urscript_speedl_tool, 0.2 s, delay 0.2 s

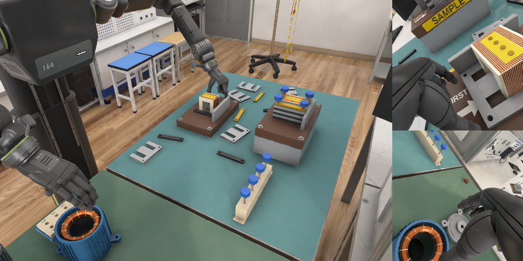R -269 433 390, 0 100 0, 99 0 -17, 81, tips 13 -10 103, 18 89 104, 3 90 105, -11 90 102, -24 88 86. L 69 566 1019, -9 98 -15, -85 0 53, 47, tips 13 1 105, 13 -80 106, 5 -36 62, -8 -33 55, -18 -33 50. Base. Camera 617, -2 58 81, 100 3 0

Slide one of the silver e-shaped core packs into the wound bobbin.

speedl(in_tool([0.000, 0.000, 0.000, 0.00, 0.00, 0.00]), a=5) # right
rq_move(0) # right
set_thumb([0.000, 0.000, 0.000]) # right
set_index([0.000, 0.000, 0.000]) # right
set_middle([0.000, 0.000, 0.000]) # right
set_ring([0.000, 0.000, 0.000]) # right
set_little([0.000, 0.000, 0.000]) # right
speedl(in_tool([0.037, -0.002, 0.008, 0.00, 0.00, 0.00]), a=5) # left
rq_move(106) # left
set_thumb([0.000, 0.000, 0.000]) # left
set_index([0.000, 0.000, 0.000]) # left
set_middle([0.000, 0.000, 0.000]) # left
set_ring([0.000, 0.000, 0.000]) # left
set_little([0.000, 0.000, 0.000]) # left
set_base([0.000, 0.000, 0.00])
